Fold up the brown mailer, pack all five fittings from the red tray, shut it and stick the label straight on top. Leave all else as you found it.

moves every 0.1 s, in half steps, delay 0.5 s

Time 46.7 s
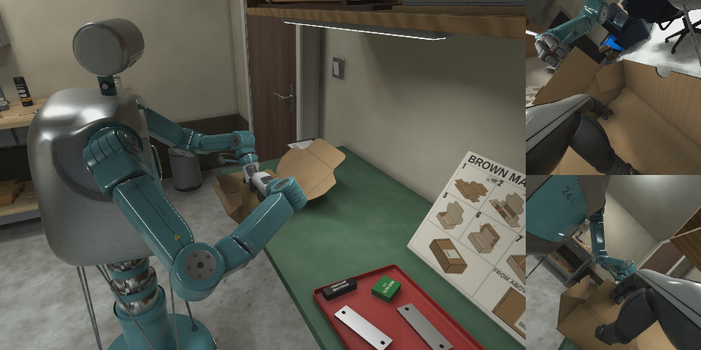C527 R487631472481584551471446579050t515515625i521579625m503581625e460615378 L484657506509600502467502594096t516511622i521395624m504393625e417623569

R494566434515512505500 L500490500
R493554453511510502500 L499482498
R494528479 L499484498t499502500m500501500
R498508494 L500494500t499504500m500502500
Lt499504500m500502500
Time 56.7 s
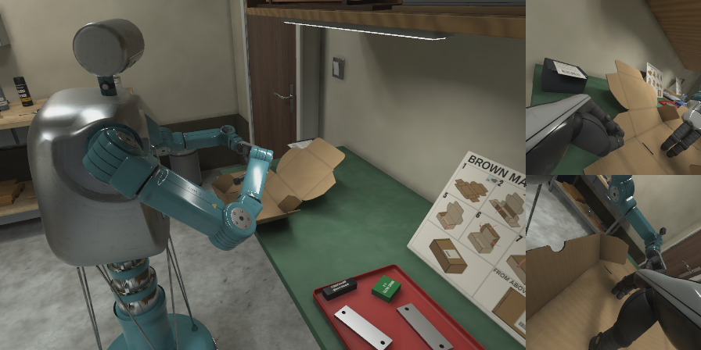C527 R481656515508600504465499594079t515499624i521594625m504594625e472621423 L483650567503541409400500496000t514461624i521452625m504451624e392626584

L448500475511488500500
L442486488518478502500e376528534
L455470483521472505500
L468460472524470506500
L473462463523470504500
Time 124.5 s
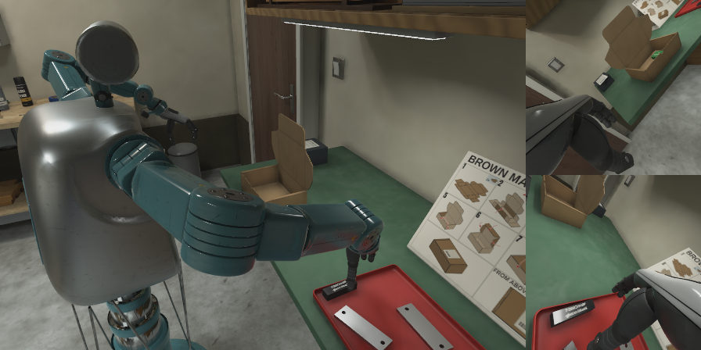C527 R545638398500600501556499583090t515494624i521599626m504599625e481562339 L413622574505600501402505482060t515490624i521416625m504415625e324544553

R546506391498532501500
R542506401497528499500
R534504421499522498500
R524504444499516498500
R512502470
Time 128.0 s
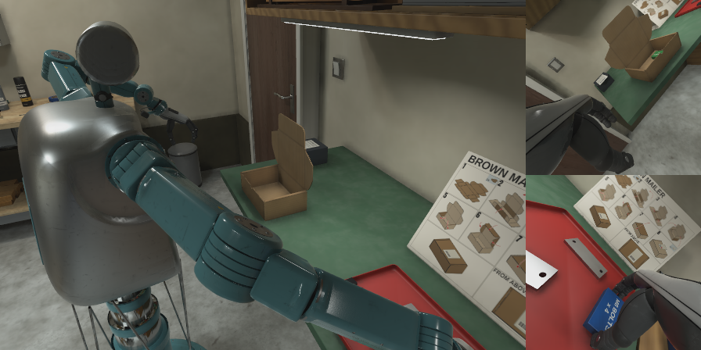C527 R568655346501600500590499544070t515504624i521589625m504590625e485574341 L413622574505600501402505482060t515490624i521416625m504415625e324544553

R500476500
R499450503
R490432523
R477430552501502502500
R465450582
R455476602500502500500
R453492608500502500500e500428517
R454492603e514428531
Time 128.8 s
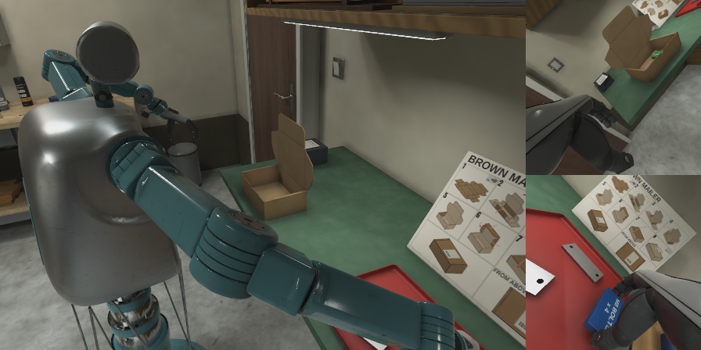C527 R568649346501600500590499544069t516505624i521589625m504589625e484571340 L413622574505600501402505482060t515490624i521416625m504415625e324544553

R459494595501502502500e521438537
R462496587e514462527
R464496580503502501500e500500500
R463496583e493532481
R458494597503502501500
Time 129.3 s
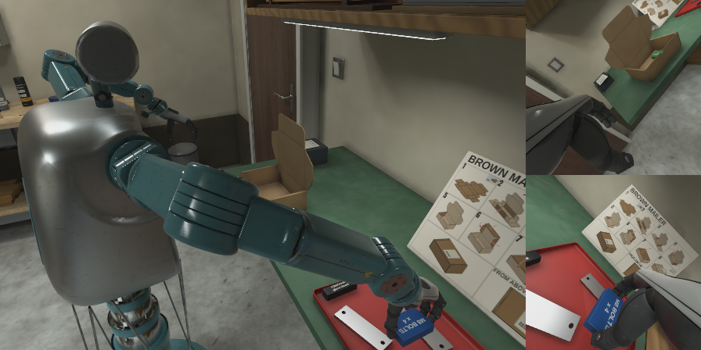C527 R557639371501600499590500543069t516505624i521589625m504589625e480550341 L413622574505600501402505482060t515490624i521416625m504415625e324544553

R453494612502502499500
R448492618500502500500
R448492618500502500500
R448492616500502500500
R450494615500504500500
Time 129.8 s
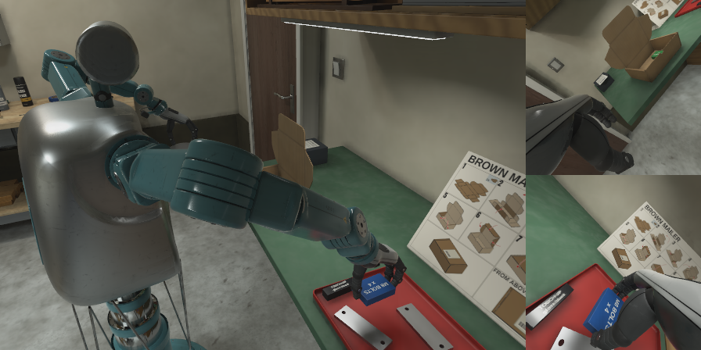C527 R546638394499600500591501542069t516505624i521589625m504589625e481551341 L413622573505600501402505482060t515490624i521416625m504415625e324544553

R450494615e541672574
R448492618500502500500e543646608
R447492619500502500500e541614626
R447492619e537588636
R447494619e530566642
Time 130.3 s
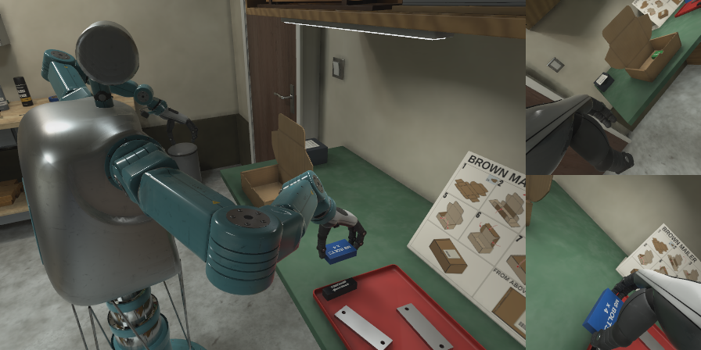C527 R534636422500600500592500540069t516505624i521589625m504589626e487572342 L413622574505600501402505482060t515490624i521416625m504415625e324544553

R449494620500502500500e520550644
R451496619e512534643
R454496620e501520639
R456498621e493510633
R459498623e484500628
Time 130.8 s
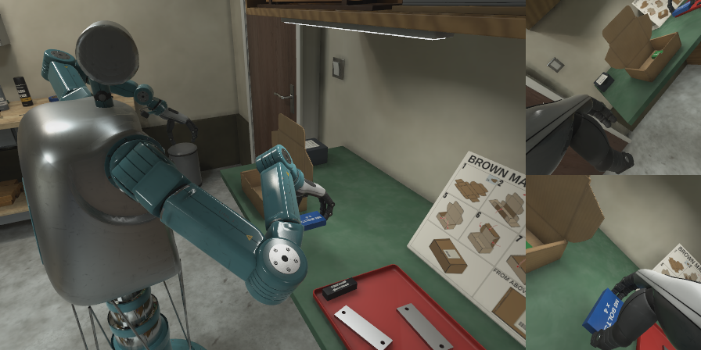C527 R519634456500600500593500538069t516505624i521589625m504589626e498610377 L413622574505600501402505482060t515490624i521416625m504415625e324544553

R461500622e478492622
R461500622e476482616
R461500622e483458607
R461500622e490432602
R463500621e478430600
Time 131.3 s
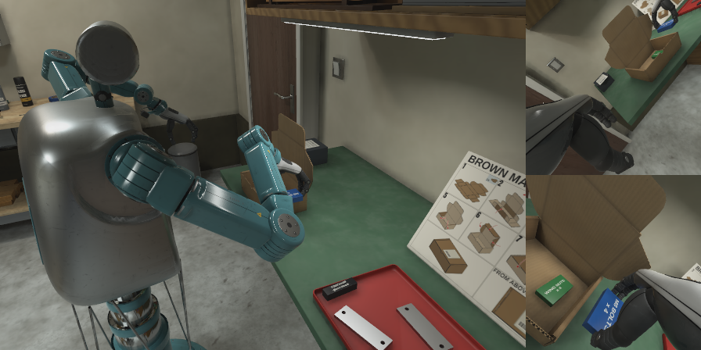C527 R508633484500600500593500536069t516505624i521589625m504589626e499615406 L413622574505600501402505482060t515490624i521416625m504415625e324544553

R468518606e460458586
R476556578e463482555
R487584544e482492526
R497590514e498500505
R503576501e502504499
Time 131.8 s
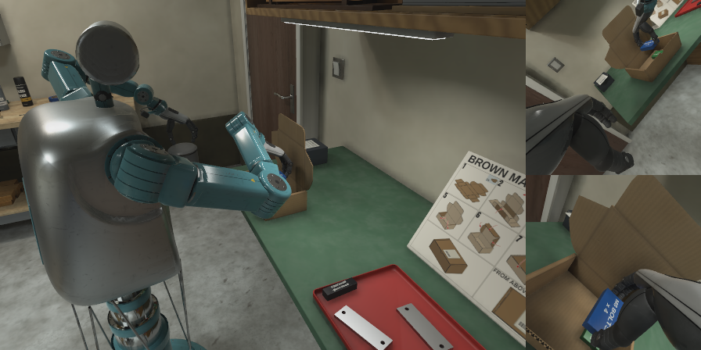C527 R498633516500600499593500536069t516505624i521589625m504589626e494607436 L413622574505600501402505482060t515490624i521416625m504415625e324544553

R501554497e501502497
R501530497
R502512499
hold
hold
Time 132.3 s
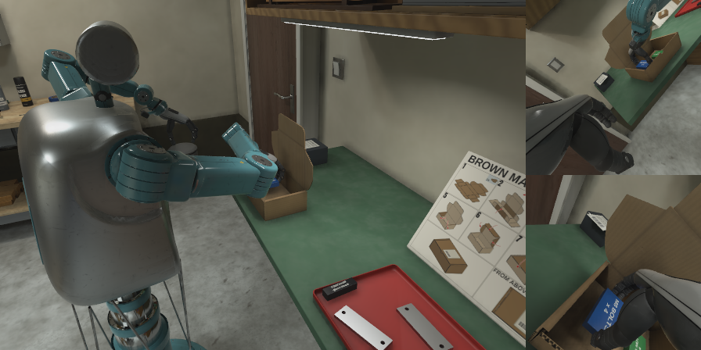C527 R494651530501600500593500537069t516505624i521589625m504589626e487601449 L413622574505600501402505482060t515490624i521416625m504415625e324544553

Rt500512500i499493500m500495499
R499504498498502501500t500501500i500499500m500499500
Rt500499500i500501500m500501500
Rt500499500i500502500m500502500
Rt500499500i500502500m500502500
Rt500498500i500503500m500503500
Rt500496500i500504500m500504500
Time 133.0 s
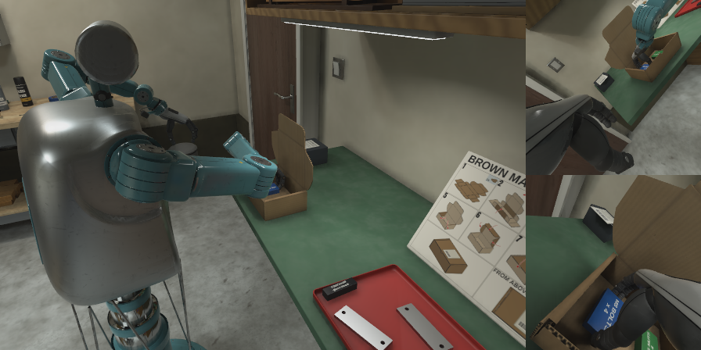C527 R494655530501600500593499536071t516504624i521589625m504589625e487601449 L413622574505600501402505482060t515490624i521416625m504415625e324544553

hold
hold
hold
hold
hold
R500486500
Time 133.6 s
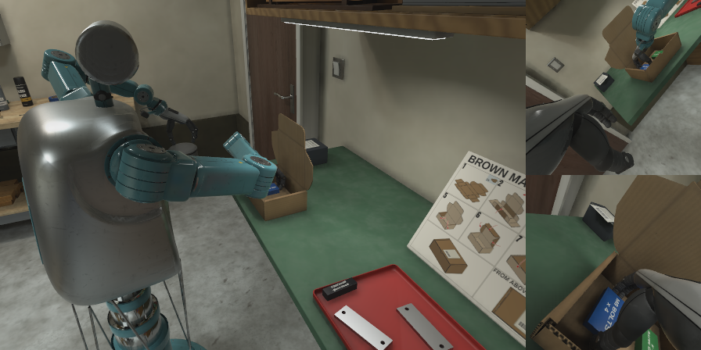C527 R493655530500600500593500536080t515499624i521594625m504594625e487601449 L413622574505600501402505482060t515490624i521416625m504415625e324544553

R500458500e516468503
R501428497e527446503
R502404493500498500500e531440497
R508408469500496500500e539454474
R521440430500492500500e557478436
R534474397498488501500e568496402
R539494383498486501500e564504382
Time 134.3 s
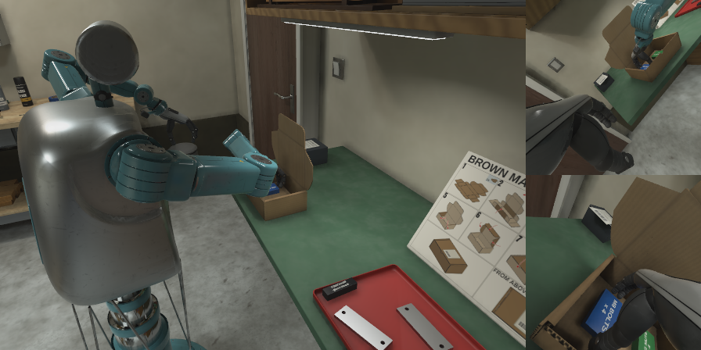C527 R493652530500600500593500536082t515498624i521595625m504595625e488599449 L413622574505600501402505482060t515490624i521416625m504415625e324544553

R540502380498486501500e555502374
R537504379498486501500e544500368
R537504379499486503500e530500365
R538502381499486503500e517502359
R531502403498488501500
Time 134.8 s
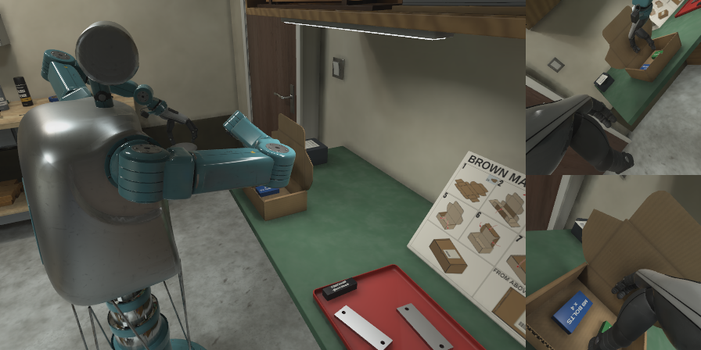C527 R497634517501600501591499541082t515498624i521595625m504595625e501589438 L413622574505600501402505482060t515490624i521416625m504415625e324544553

R516502447498492501500
hold
hold
R501500502
hold
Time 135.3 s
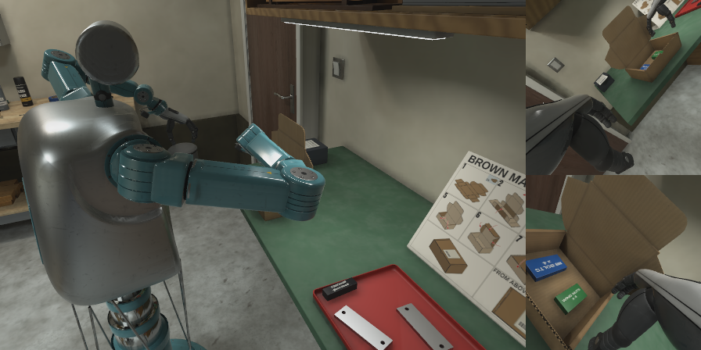C527 R507634486500600501585499552082t515498624i521595625m504595625e511590403 L413622574505600501402505482060t515490624i521416625m504415625e324544553

hold
R511502472500484500500t500506500i500495500m500495500
R522506440500468500500t500512500i500489500m500489500
R531510407500452500500t500513500i500488500m500488500
R534512393500442500500t499512500i500488500m500488500
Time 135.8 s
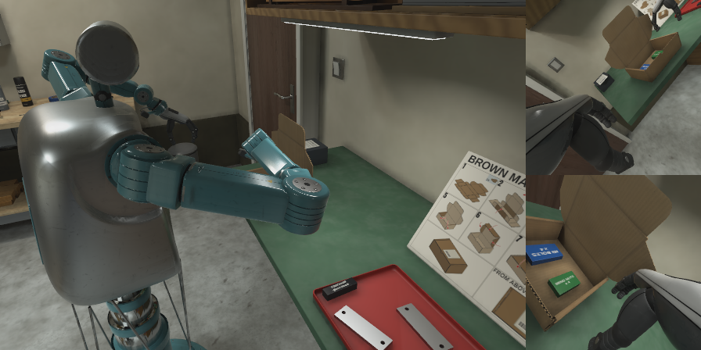C527 R509634479500600500583500555082t515498624i521595625m504595625e511589395 L413622574505600501402505482060t515490624i521416625m504415625e324544553

R537510388500438500500t499511500i500488500m500488500
R539510389501438502500t500510500i500488500m500488500
R538510391501442502500t500508500i500495500m500495500
R536510399500444500500t500502500i500496500m500496500
R535508401500446500500t500503500
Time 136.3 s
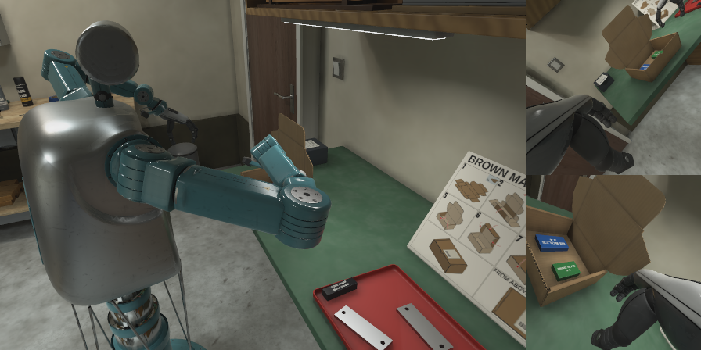C527 R513635469500600500570500571062t516508624i521585625m504586625e508587379 L413622574505600501402505482060t515490624i521416625m504415625e324544553

R535508401500444500500i500497500
R535510399500444500500t500501500i500499500
R535510401500442500500t500501500
R533510402500444500500i500501500
R527508419500452500500
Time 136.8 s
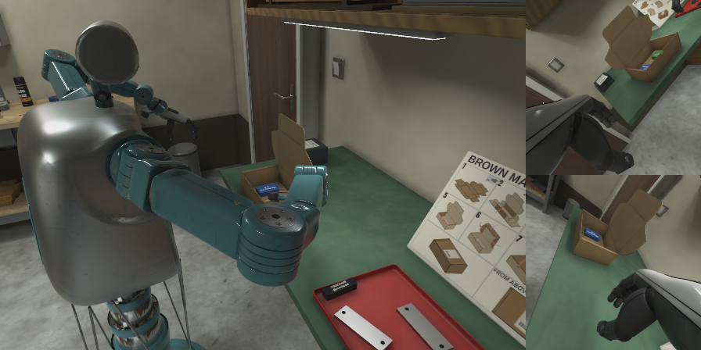C527 R523638441500600499524500597036t515521624i521572625m504572625e494578350 L413622573505600501402505482060t515490624i521416625m504415625e324544553

R520506439498462501500
R511504466498478501500
R504502488498492501500
hold
hold
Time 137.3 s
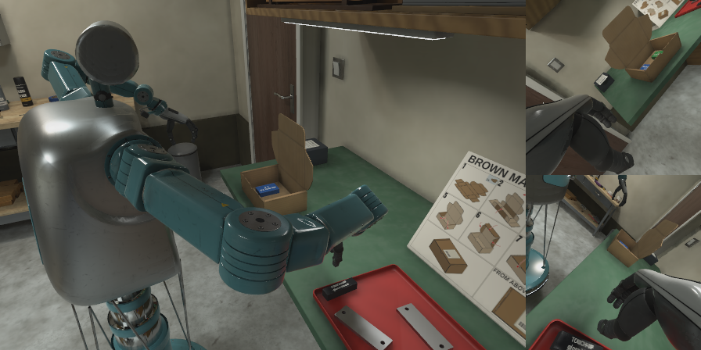C527 R532640414500600500475500597032t515523624i521570625m504571625e490575346 L413622574505600501402505482060t515490624i521416625m504415625e324544553

R506522498498504501500
R513544495500508500500
R513554495500506500500
R509546495
R507532485
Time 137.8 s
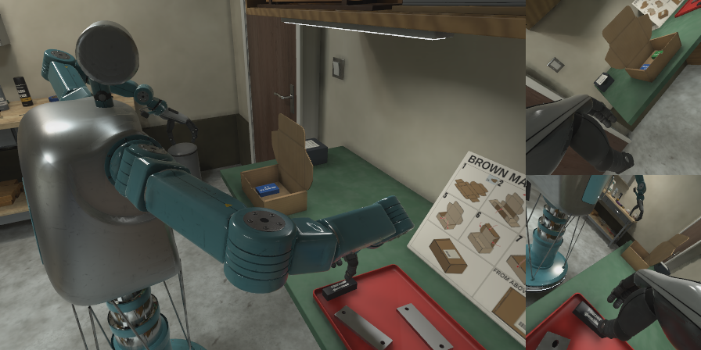C527 R535641406500600500459500591033t515523624i521571625m504571625e492576347 L413622574505600501402505482060t515490624i521416625m504415625e324544553

R511520472
R509518477
R505520490
R500514500
hold
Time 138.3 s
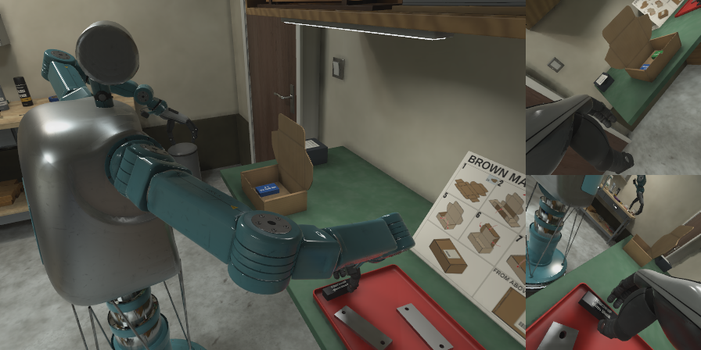C527 R537651405500600500462500593033t515523624i521571625m504571625e493580349 L413622574505600501402505482060t515490624i521416625m504415625e324544553

hold
hold
Rt500505500i500495500m500495500
hold
Rt500505500i500495500m500495500
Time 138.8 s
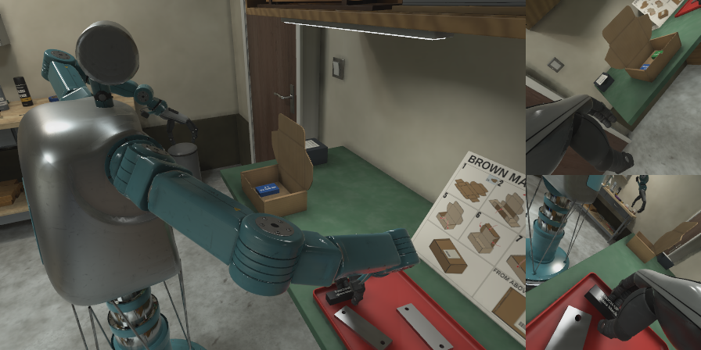C527 R539655401500600500462500593032t515523624i521571625m504570625e494581350 L413622574505600501402505482060t515490624i521416625m504415625e324544553

Rt500504500i500495500m500495500
R500500500500502500500t500504500i500495500m500495500
Rt500502500i500497500m500495500
Rt500504499i500497499m500499499
Rt501512496i500493497m500498498
Rt502519494i499489496m500496497
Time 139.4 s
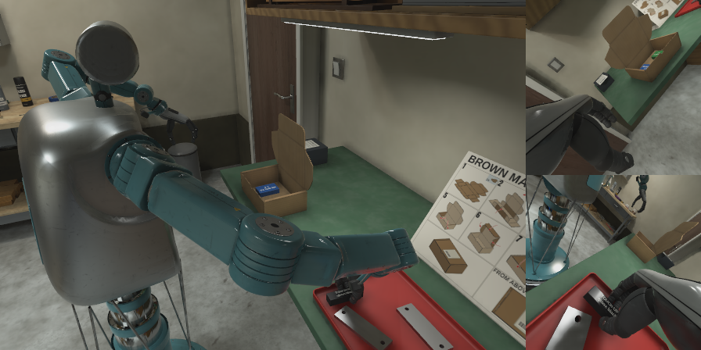C527 R539655401500600500462500593021t515528624i521565626m504564625e494581350 L413622574505600501402505482060t515490624i521416625m504415625e324544553

Rt502520494i499488496m500494498
hold
hold
Ri500487496m501493497
hold
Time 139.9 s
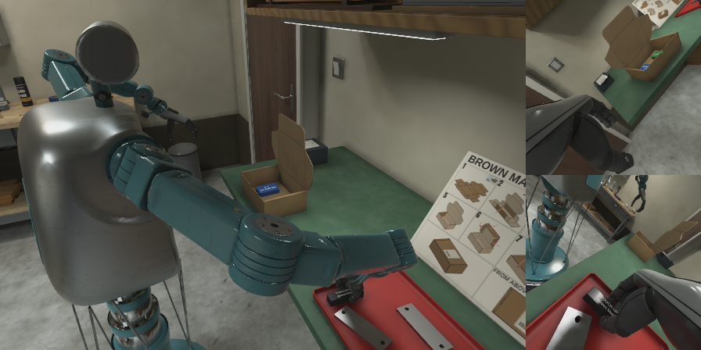C527 R539655401500600500463500593017t515530624i521563625m504562625e493581350 L413622574505600501402505482060t515490624i521416625m504415625e324544553

hold
R500478500
R499454503
R494434517
R484430538
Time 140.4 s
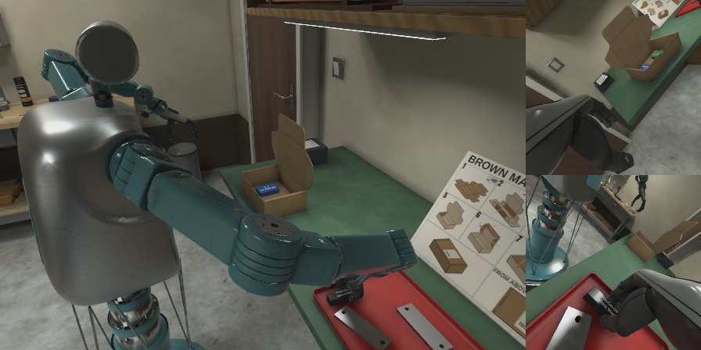C527 R539655401500600500463500593016t515531624i522562625m504562625e493581350 L413622574505600501402505482060t515490624i521416625m504415625e324544553

R474446572
R464470597e514496514
R457484613e526502529
R456486615
R456488615
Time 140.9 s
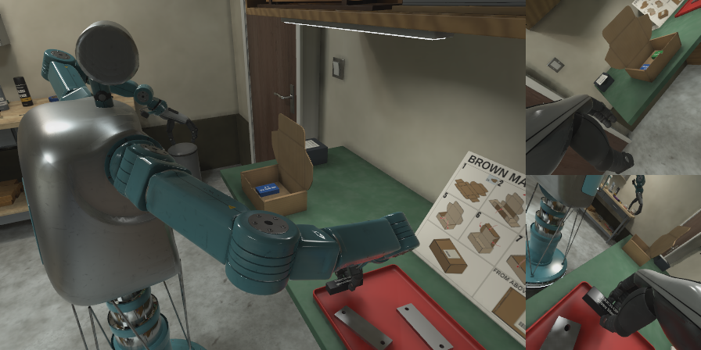C527 R538645404500600500463500593016t515531624i522562625m504562625e492578348 L413622574505600501402505482060t515490624i521416625m504415625e324544553

R458488614
R458488614
R458486614e537508565
R458486614500502500500
R458488614
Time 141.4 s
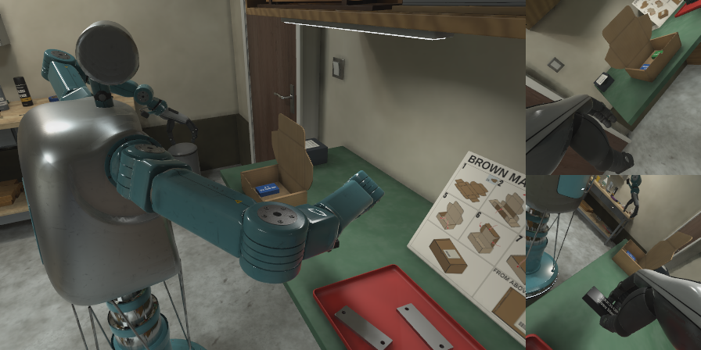C527 R528638430500600499463501593016t515531624i522562625m504562625e496578353 L413622574505600501402505482060t515490624i521416625m504415625e324544553

R460492614
R462494615
R465496616e521502601
R467498617e514500606
R470498618502500499500e505500609
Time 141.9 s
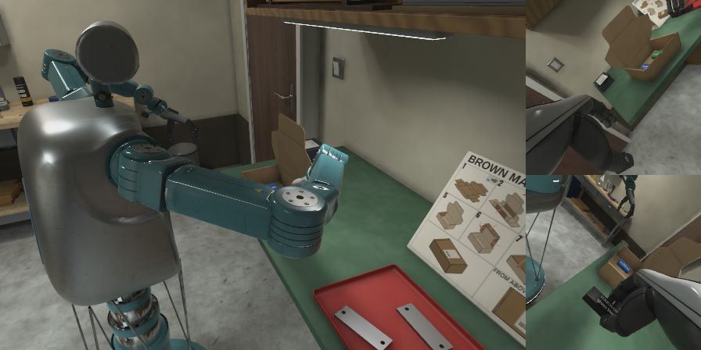C527 R517635460500600499464501593016t515531624i522562625m504562625e506581369 L413622574505600501402505482060t515490624i521416625m504415625e324544553

R470500618e497500610
R470500618
R470508612
R479538585
R488574552
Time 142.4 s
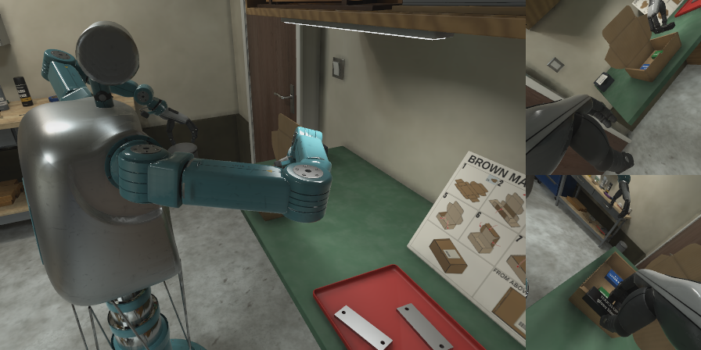C527 R507634490500600499464501593016t515531624i522562625m504562625e512583395 L413622574505600501402505482060t515490624i521416625m504415625e324544553

R495590521
R500582504
R502562499
R502540499
R502520499e498504501
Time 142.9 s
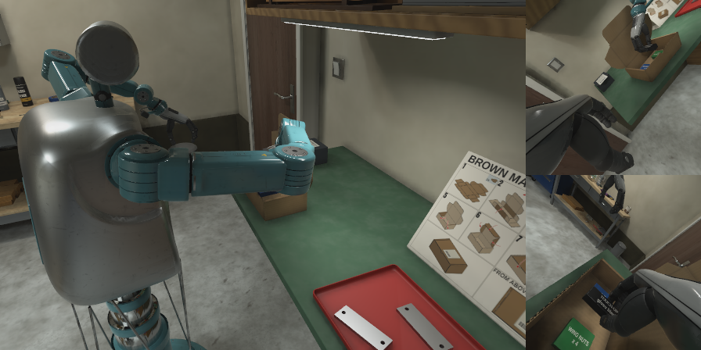C527 R500639517500600499464501593016t515531624i522562625m504562625e508585423 L413622574505600501402505482060t515490624i521416625m504415625e324544553

hold
Rt503519493m500496499
hold
hold
Rt500510497i499494498m500498499
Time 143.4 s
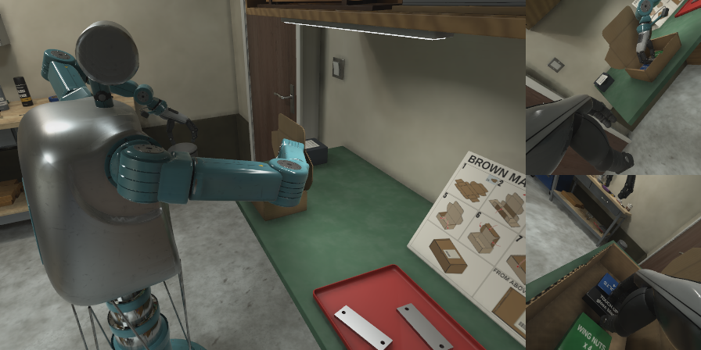C527 R500654519500600501464499593016t516530624i522562625m504561624e504594427 L413622573505600501402505482060t515490624i521416625m504415625e324544553

Rt499500500i500499500m500501500
Rt500499500i500501500
Rt500499500i500502500m500503500
Rt500499500i500503500m500504501
Rt500499500i500503500m500505501
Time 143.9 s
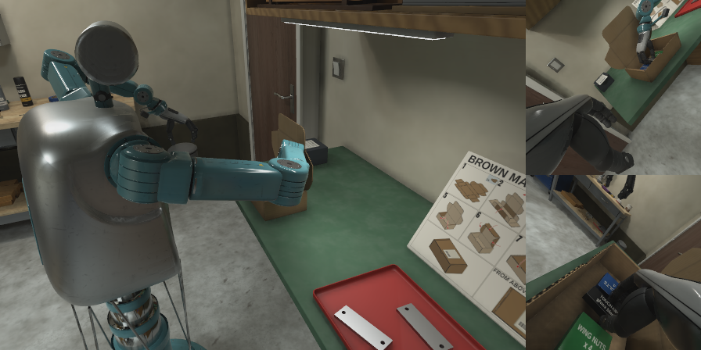C527 R500654519500600501464499593017t517529624i522562625m504560624e505594427 L413622573505600501402505482060t515490624i521416625m504415625e324544553

Rt499497500i500505500m500509502
Ri500505500m500512503
R499510498t498497500i499506501m499513504
Rm499513504
Rt499500500i500501500m499512503
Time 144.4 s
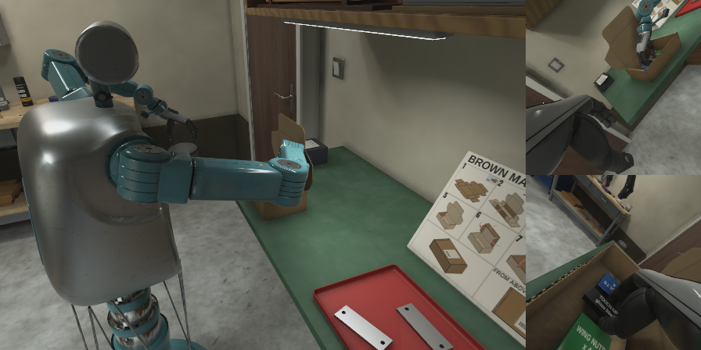C527 R500654519500600501464499593021t517526625i522564625m505560623e505594427 L413622573505600501402505482060t515490624i521416625m504415625e324544553

Rm499511503
R499494498t500501500
R497466499
R499428496m500502501
R500398489500502500500m501495499
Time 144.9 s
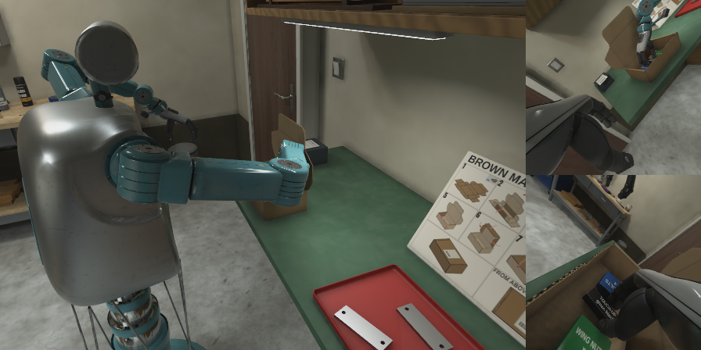C527 R500654519500600501464499593031t515523624i521571626m504568624e505594427 L413622573505600501402505482060t515490624i521416625m504415625e324544553

R509408462500506500500m501493498e525450458
R520444422498510501500e529462418
R529480391498514501500m500497499e526480388
R533496378499516503500e517490376
R533500378501518502500
